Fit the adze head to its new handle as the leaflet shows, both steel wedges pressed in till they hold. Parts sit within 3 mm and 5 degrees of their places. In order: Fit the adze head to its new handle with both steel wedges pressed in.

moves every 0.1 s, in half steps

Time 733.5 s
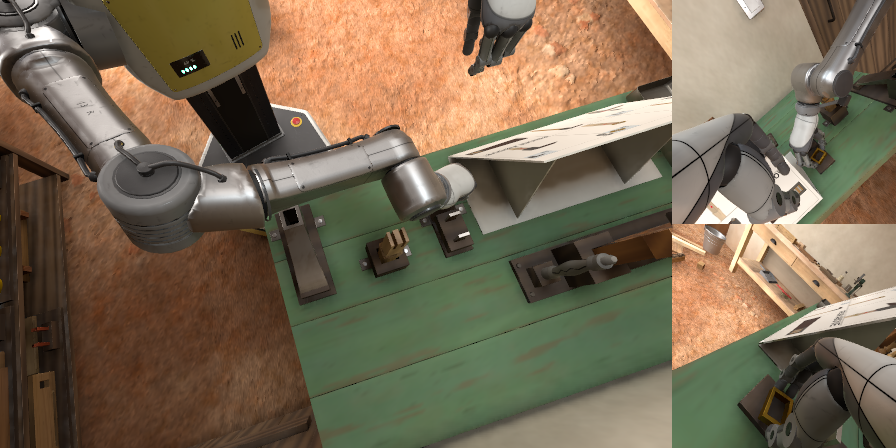C574 R549669309505600498585497553039t514521634i526576635m506577636r489543572e444592280 L551612346500600500485500599011t515469634i517430635m507453581r489457572e557578458

Rt502518497i499495499m500493498r500500497
Rt502521495i499491498m500491497r500500497
R494484501t501519496i499490498r500500497
R487460500500502500500t501519496i499489498m500489497r500500497e494474497
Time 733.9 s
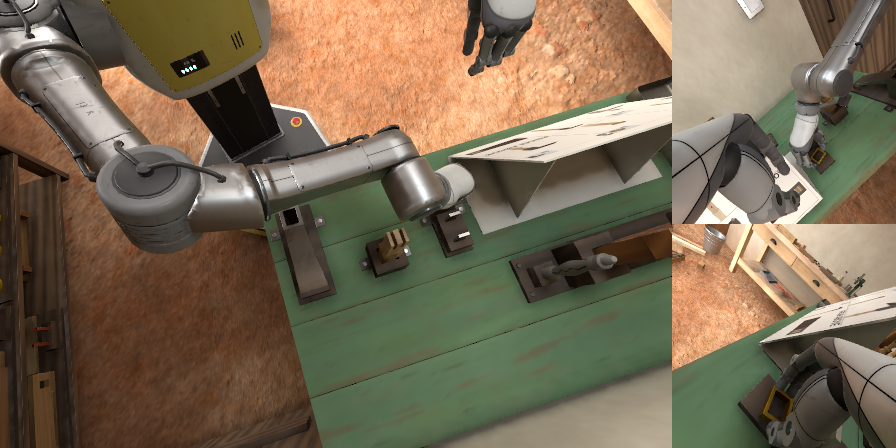C574 R549668308505600498585497553036t514524634i525577635m507577635r489544568e443592280 L551612346500600500485499599011t515469634i517430635m507453581r489457572e557578458

R480434497500504500500t501519496r500500497e483452493
R473416496500506500500t501520495r500500497e476436493
R469406494500510500500t501520495r500501497
R467400488500512500500t501520495r500501497
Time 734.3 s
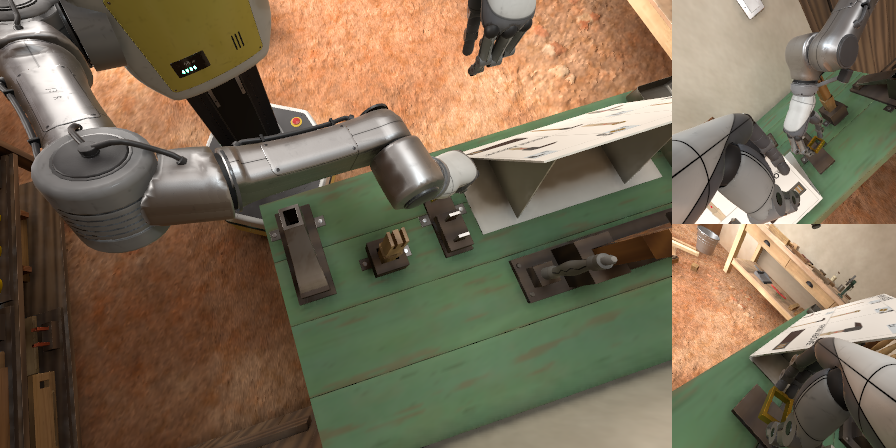C574 R544652307505600497587497549036t514524634i525576635m507576635r489544564e437578278 L551612346500600500485499599011t515469634i517430635m507453581r489457572e557578458

R466402479501512502500t501520495r500501497e461440491
R465404469501512502500t501520495e459448490
R464410458500512500500t501520495r500501498e456454489
R463416447500512500500t501520495r499502499e455462488
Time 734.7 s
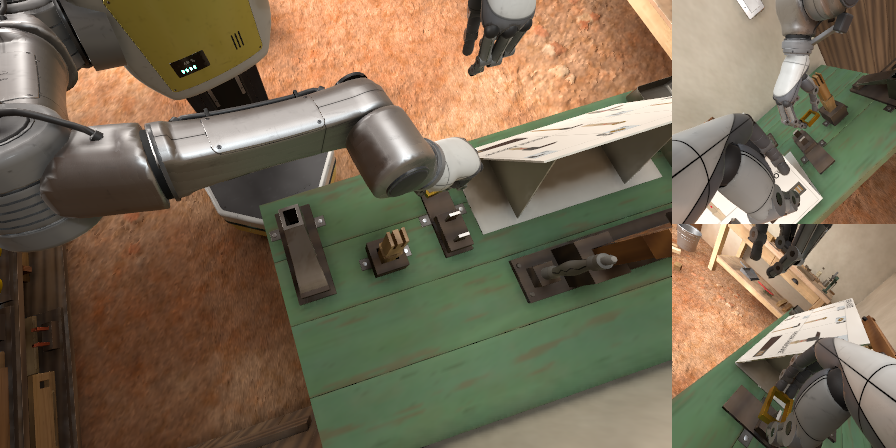C574 R537632301505600497591497541036t514524634i525576635m507576635r489545561e427565276 L551612346500600500485499599011t515469634i517430635m507453581r489457572e557578458

R458426438501510502500t501520495e453474484
R452438430501510502500t501520495e449482480
R448460428501510502500t501520495e448492478
R449482434500508500500t501520495e452500478
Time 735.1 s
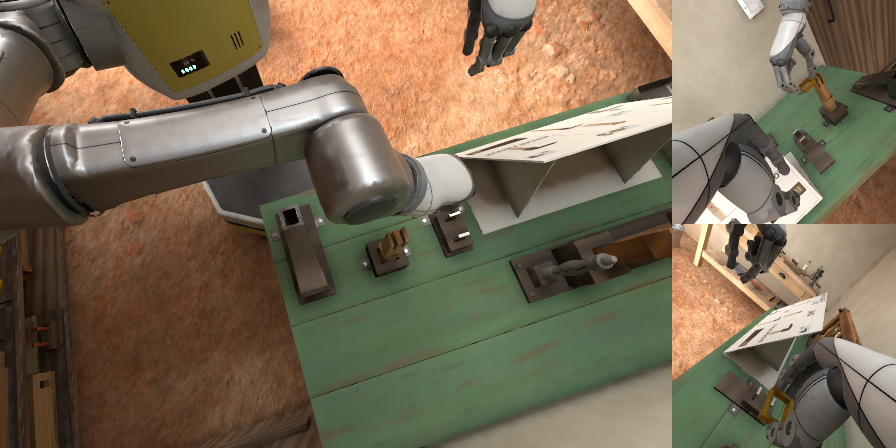C574 R529620288505600497594497535036t514524634i525576635m507576635r488547560e415559272 L551612346500600500485500599011t515469634i517430635m507453581r489457572e558578458

R456498446500506500500t501520495
R465504460t501520495
R476506476t501520495i500491498
R488502490t501520495
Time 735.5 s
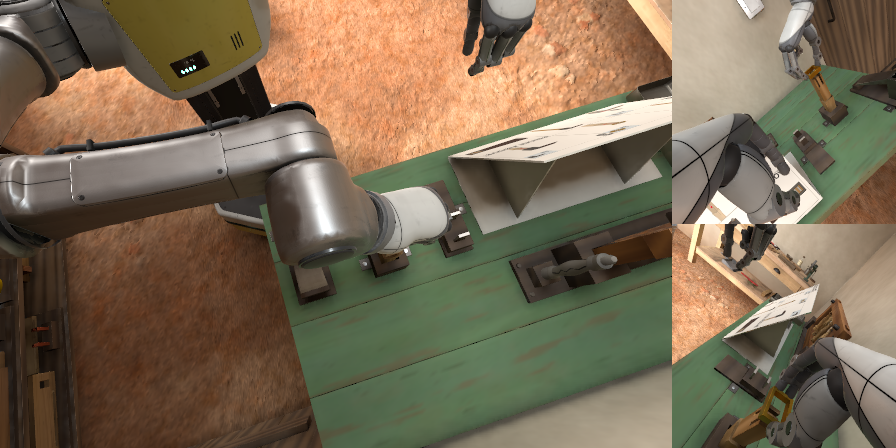C574 R521620277505600497595497531036t514524634i525576635m507576635r488547560e408561268 L551612346500600500485500599011t515469634i517430635m507453581r489457572e558579458

Rt501520495
R496498502t501520495m499490497
Rt501520495
R497500499500502500500t501520495
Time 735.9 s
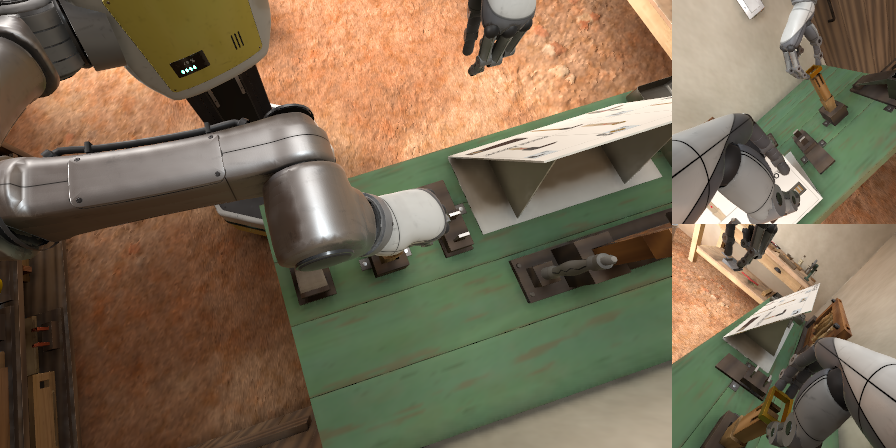C574 R520620277504600497595497531036t514524634i526576635m507576635r488547560e407561268 L551612346500600500485500599011t515469634i517430635m507453581r489457572e558578458

R497504499t501520495
R497508499500502500500t502520495
R496510497t502520495
R497508499500502500500t502520495
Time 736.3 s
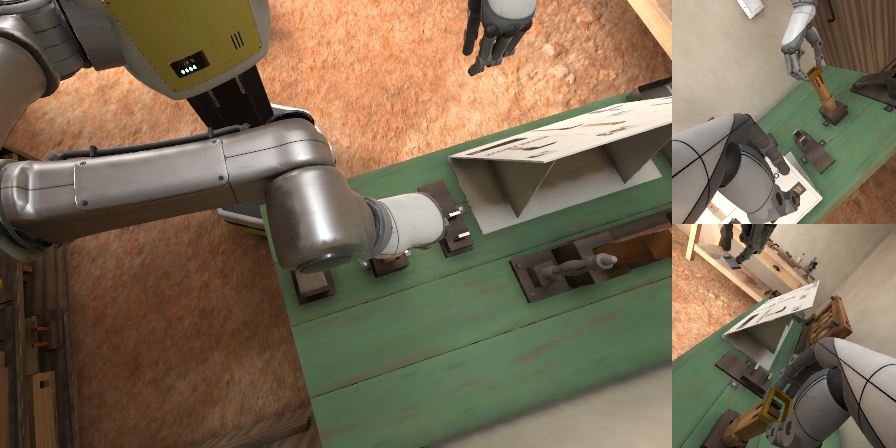C574 R520622277504600497595497530036t514524634i526576635m507576635r488547560e407561268 L551612346500600500485499599011t515469634i517430635m507453581r489457572e558578458

R497508499t502520495
R498508501t502520495
R496508502t502520495
R496508502t502520495
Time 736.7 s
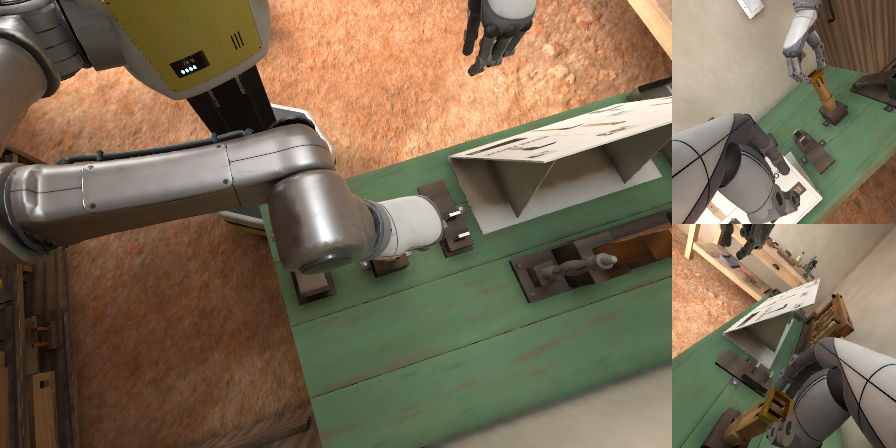C574 R520624277504600497596497529036t514524634i526576635m507576635r488547560e408562267 L551612346500600500485499599011t515469634i517430635m507453581r489457572e558578458

R496506502t502520495
Rt502520495
Rt502520495
Rt502520495
Rt502520495
R497512499t502520495i498491498
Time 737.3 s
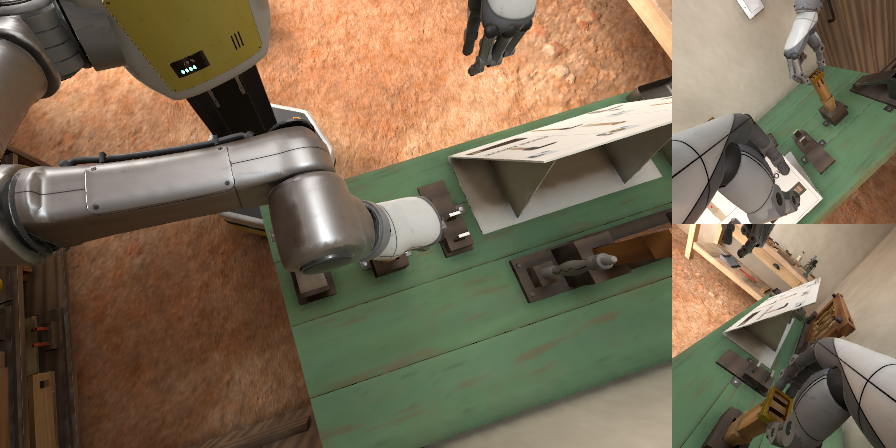C574 R520625277504600497596497529036t514524634i526576635m507576635r488547560e408563267 L551612346500600500485499599011t515469634i517430635m507453581r489457572e558578458

R497532499t502520495e508512498
R498548501t502520495e512518496
R496554502t502520495e511522494
R496556500t502520495e510526493
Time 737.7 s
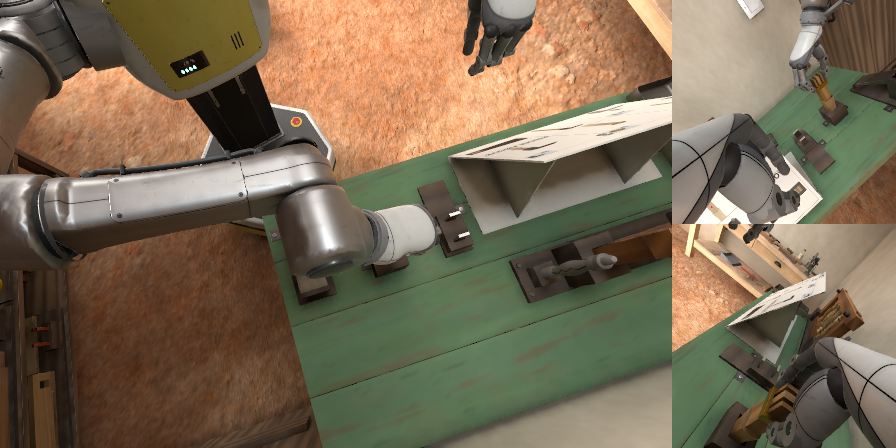C574 R521633277504600497596497529036t514524634i525576635m506576635r488547560e409565266 L551612346500600500485500599011t515469634i517430635m507453581r489457572e558578458

R496554500t502520495e512528493
R496546502t502520495e513524495
R496536502t502520495e512520496
R498520501t502520495
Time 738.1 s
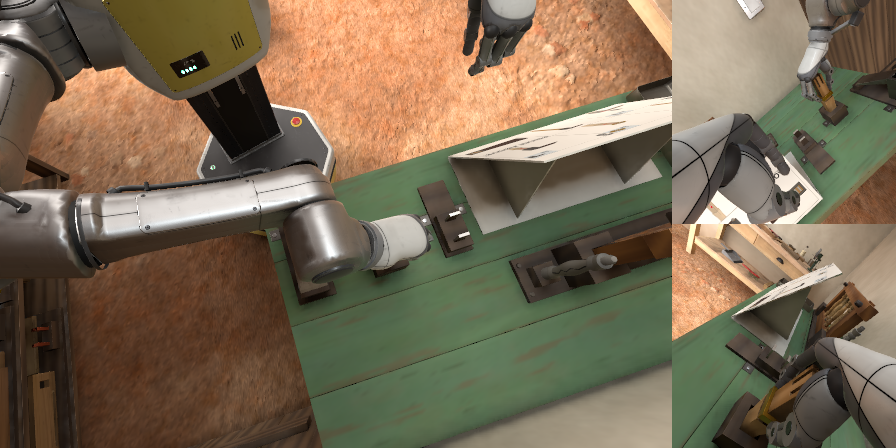C574 R520644277504600497596497529036t514524634i525576635m506576635r488547560e410570265 L551612346500600500485499599011t515469634i517430635m507453581r489457572e558578458

Rt502520495
Rt502520495
Rt502520495
Rt501518496m500491497
Rt500508499i500496499m500496499
Rt500499500i500501500m499500500
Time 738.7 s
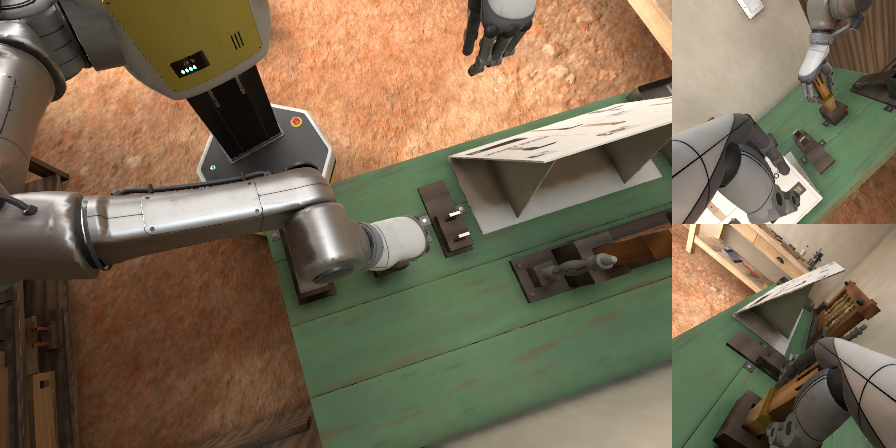C574 R520646277504600497596497529036t514523634i525576635m507576635r488547560e411570265 L551612346500600500485499599011t515469634i517430635m507453581r489457572e558578458

Rm500501500
Ri500501500m500501500
R496494500t500500499i500501500m500501500
R496492500t500499500i500502500m500502500
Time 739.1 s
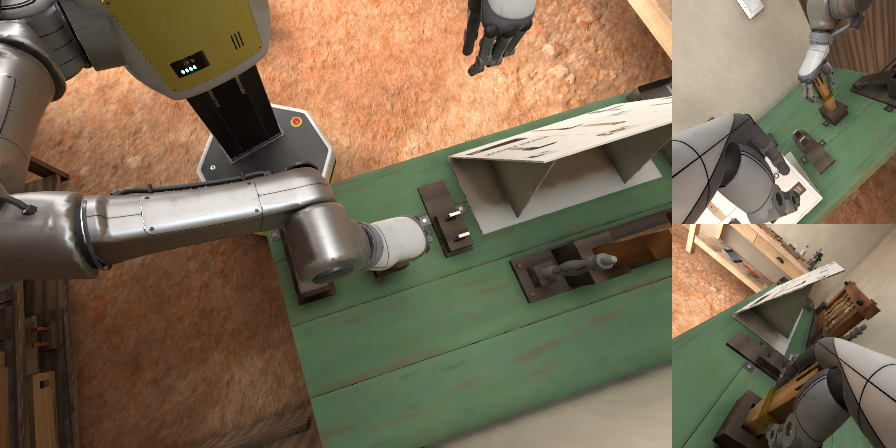C574 R520646277504600497596497529040t514522634i525578635m506578636r488547560e410570265 L551612346500600500485499599011t515469634i517430635m507453581r489457572e558578458

R496474502t499495500i500505500m500507500r500499502
R498452501t499493500i500508500m500508500r500498505
R498426501t499495500r500499506
R496410502r501499506e495466512
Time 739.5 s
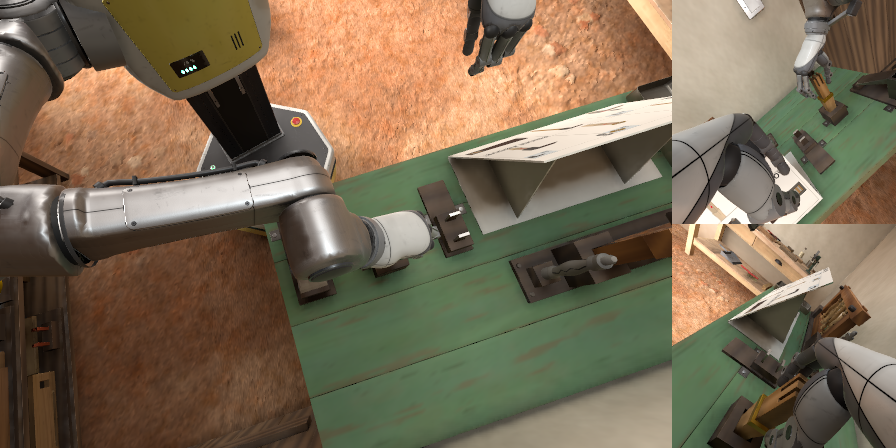C574 R520636276504600497596497529054t513516634i525585635m506586636r489545565e409567266 L551612346500600500485499599011t515469634i517430635m507453581r489457572e558578458

R487406505501510502500r501499505
R474414507500522504500m501500500r500499504
R462444509498542505500
R450480508496562509500
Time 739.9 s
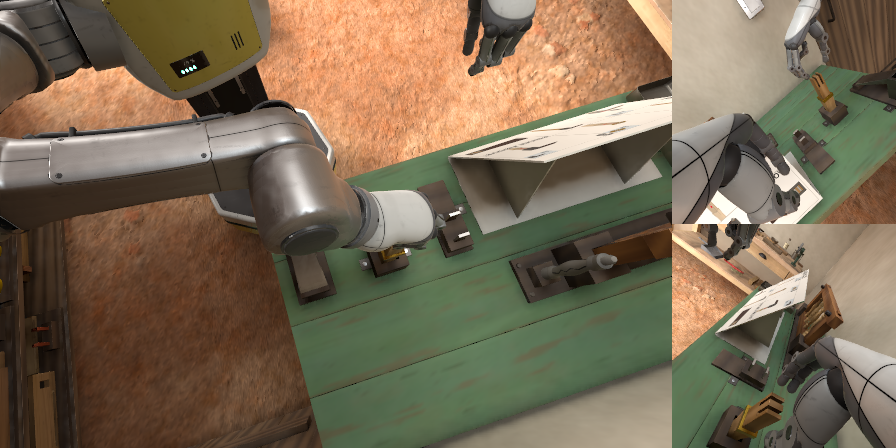C574 R516620277501600496599499513055t513515634i525586635m507586636r489544571e404552271 L551612346500600501485499599011t515469634i517430635m507453581r489457572e558578458

R447502512497574511500e493406563 L495502487488500502500
R451508510497576511500e507426560 L496510466474498507500
R455510510497576511500e519444553 L497516452458496511500
R458510506497576511500e529456550 L495520444448494514500
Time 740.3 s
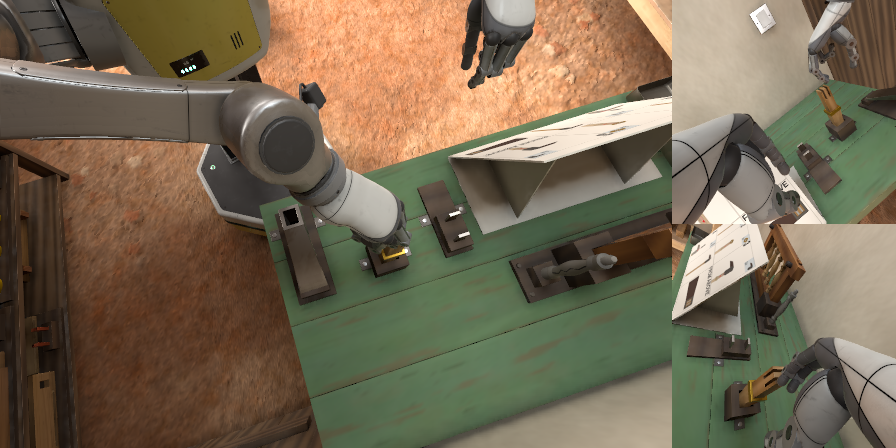C574 R505621279491600497591507459055t513515634i525586635m507586636r489544571e403536283 L550614339495599484483515597011t515469634i517430635m507453581r489457572e559585459

R461510507497576511500e539464552 L493522440442492515500
R461510507497576511500e547470554 L491524439440490516500e519650492
R461510507495576512500e552476556 L488526430451488510500e527670452
R464508508496576514500e556484554 L484528414470486502500e532658402
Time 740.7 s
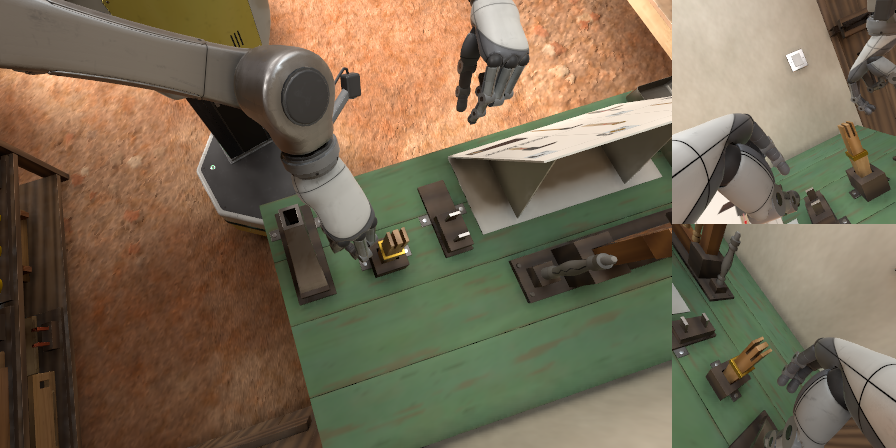C574 R498623281485599501560510421055t513515634i525586635m507586636r489544571e411529294 L549618327489586451475545586011t515469634i517430635m507453581r489457572e563612456

R464510505498574513500e557492547 L480526407495486491500e538596367
R464512505498570513500e556500541 L482522410522486482500e539542343
R464514505498570513500e557508535 L486520422539488475500e534494337
R465518507498574513500e559516530 L490522430549492472500e524468340
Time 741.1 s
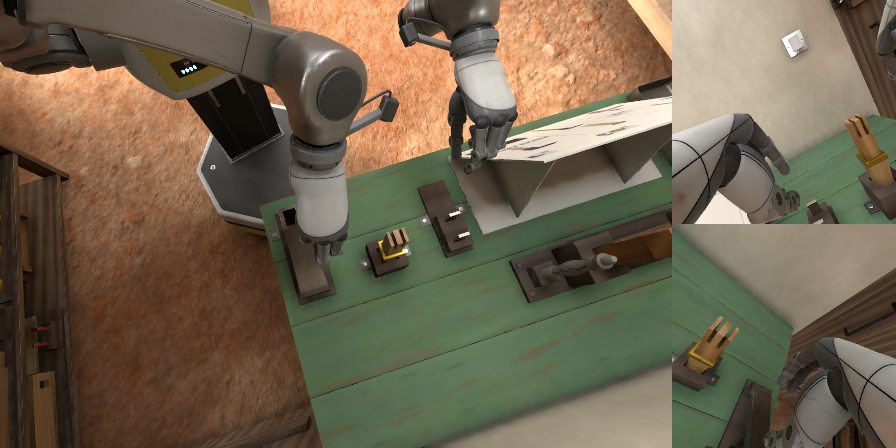C574 R490626282480597510503511401055t513515634i525586635m507586636r489544571e420527303 L547625306503591458470541586011t515469634i517430635m507453581r489457572e571623425

R466522509498576513500e558522524 L497528438552492470500
R466526509498576513500 L499536439552494470500
R466530509498574513500 L508546442545496474500
R468534508498574513500 L516560444529498482500
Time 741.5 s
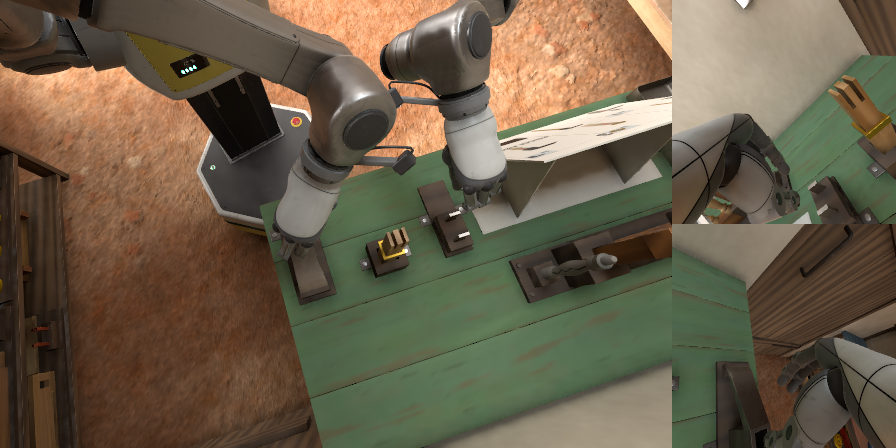C574 R483631283481596519449507414055t513515634i525586635m507586636r489544571e430531307 L549634294523597493472514595011t515469634i517430635m507453581r489457572e571617396

R468540508499576512500 L523568454515498490500
R471544509499576512500e542548485 L525568466504500495500
R471546509499568512500e536548483 L522558477
R475544509500554509500e526542481 L517544484
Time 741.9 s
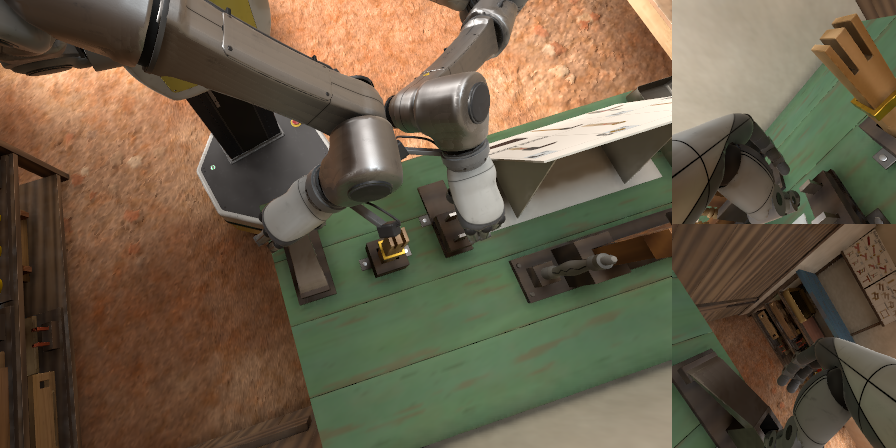C574 R477639285487596526412501453055t513515634i525586635m507586636r489544571e437539305 L555648287527596500472508596011t515469634i517430635m507453581r489457572e569623390

R481532508501534506500 L511526490
R491514505502514504500
L498502501
hold
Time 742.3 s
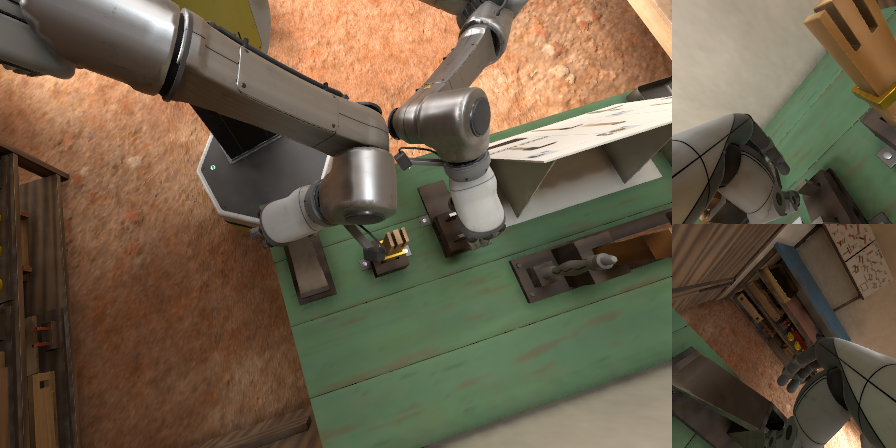C574 R475644285488595528406498467055t513515634i525586635m507586636r489544571e439542303 L556651285527596499472509596011t515469634i517430635m507453581r489457572e569625390

hold
hold
R495518498499500498500 L498510496
R495538498498500496500 L500522496
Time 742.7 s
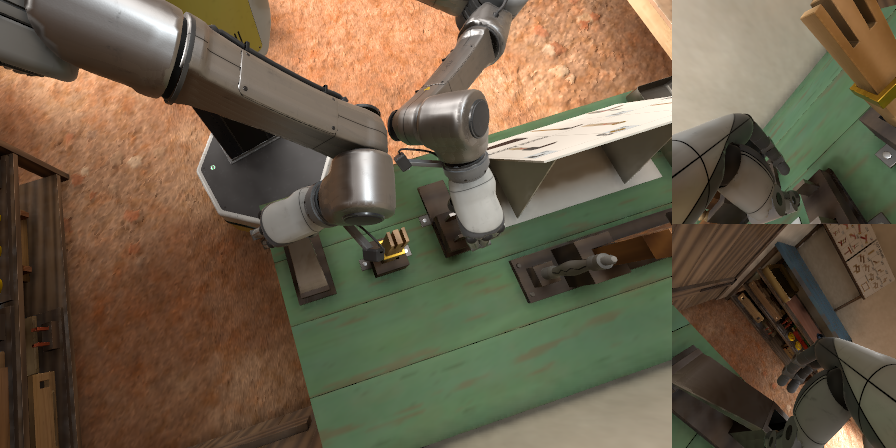C574 R475646285489595528406499467055t513515634i525586635m507586636r489544571e439543302 L556653285527596499472509596011t515469634i517430635m507453581r489457572e569626390

R496548497 L500528496
R497544499 L500524500
R498534501 L496518502
R496526502 L496512502
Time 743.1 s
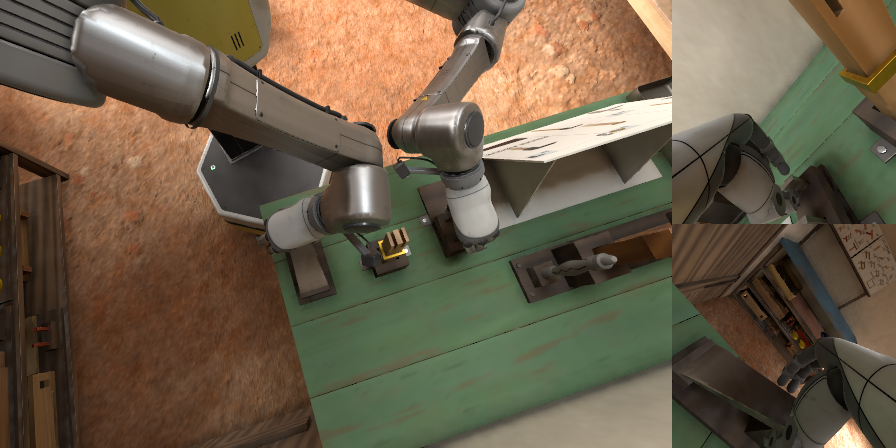C574 R475655285489595528406499467055t513515634i525586635m507586636r489544571e442548300 L557658285527596499472509596011t515469634i517430635m507453581r489457572e568629390

hold
R497502499
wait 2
Rt500502500i500498500m500498500 Lt500499500i499501500
Rt501505500i500495500m500494500 Lt501496500i500504500
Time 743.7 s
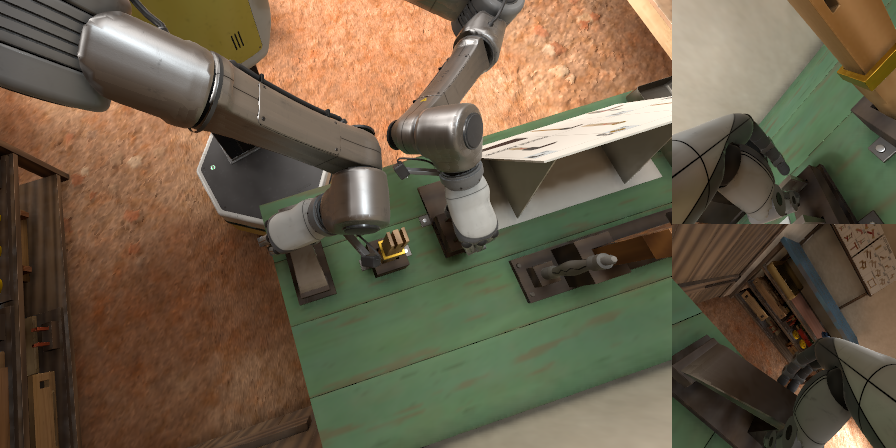C574 R475656285489595528406499467054t513515634i525586635m507586636r489544571e442549300 L557659285527596499472509596011t515468634i517430635m507453581r489457572e568630390

Li500505500
Rt501504500i500495500m500494500 Lt501496500i501505500
Rt501504500i500495500m500494500 Lt500497500i500505500
Ri500495500m500494500 Lt500497500i500505500
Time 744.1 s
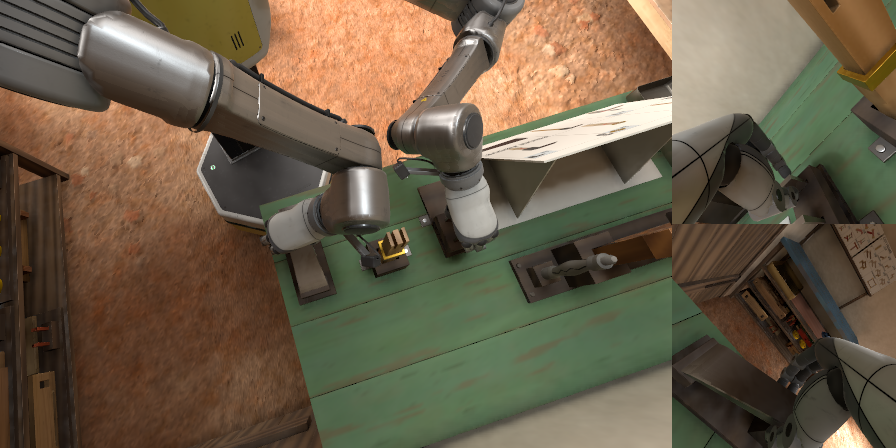C574 R475656285489595528406499467042t514521634i525579635m507578636r489544571e442549300 L557659285527596499472509596003t516464634i517436636m507453580r489457572e568630390

Rt501504500i500495500m500494500 Lt500497500i500505500
Rt500505499i500497499m499497498 Lt501497501i501505500
Rt501518496i499492498m499492496r500500498 Lt501497501i501505500
Rt503529492i499487496m499486494r500500497 Lt501496500i501503500
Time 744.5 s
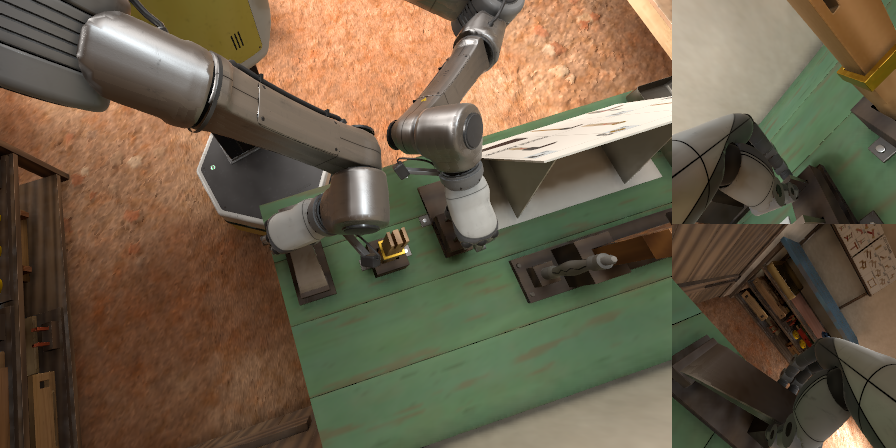C574 R475656285489595528406499467038t514522634i525577635m507575635r489544570e442549300 L557659285527596499472509596000t517461635i518441636m507453580r489457572e568630390

Rt503532490i499485496m500485494r500500497 Lt501494498i501507498
Rt503532490i499484496m500484494r500500497 Lt502482493i503519492m500500497r500500497
Rt503532490i498484496r500500497 Lt503471487i505530485
Rt503531490r500501497 Lt504469485i507531483m500500496r500500497
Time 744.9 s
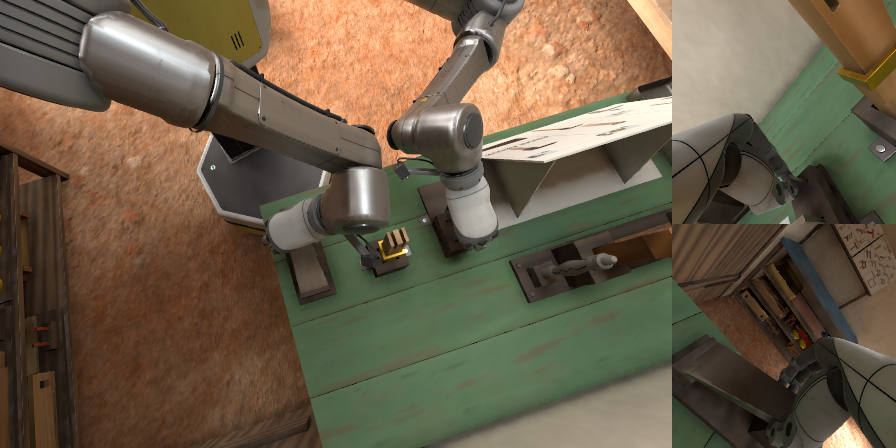C574 R475656285489595528406499467036t514524634i526576635m508575635r489544566e442549300 L557659285527596499472509596000t517459634i518443636m507453578r489457569e568630390

R498494501t503531490r500501497 Lt504468485i507532483m500500497r500500497
R498478501t503531490r500501497 L496486502t504469485m500500497r500500497
R496458502t503531491r500501497 L496472502t504469485m500500497r500500497
R496434500t503531490i498483496m498483494r500501497e484470513 L496460502t504469485m500500497r500499497
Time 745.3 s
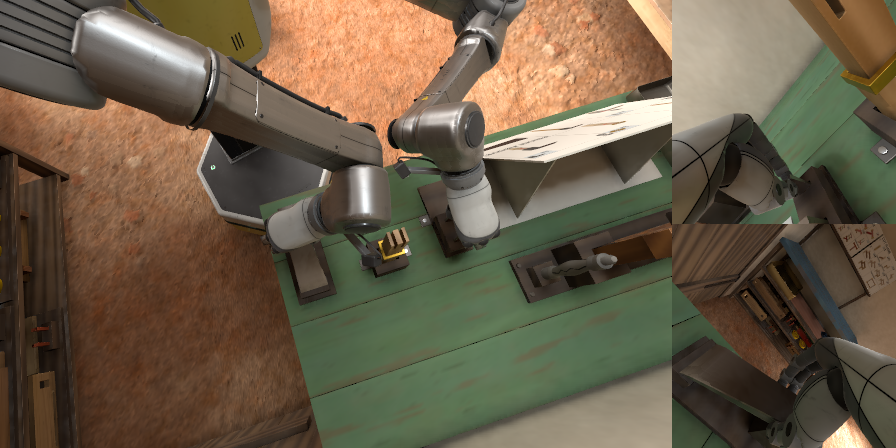C574 R475654285489595528406499467036t514524634i525577635m508575635r489545562e441547300 L557657284527596499472509596000t517458634i518443636m507453574r489457566e568628390

R497410499500498500500t503531490r500501498e482462517 L495452503t504469485m500500497r500499497
R500396500500484500500t503531490e476456519 L497446506t504469485m500500497r500499497
R504392500500470500500t503532490e476456524 L494438510t504469485m500500497
R514398501500458500500t502532490e483462527 L486430525t504469485m500499497r500499498
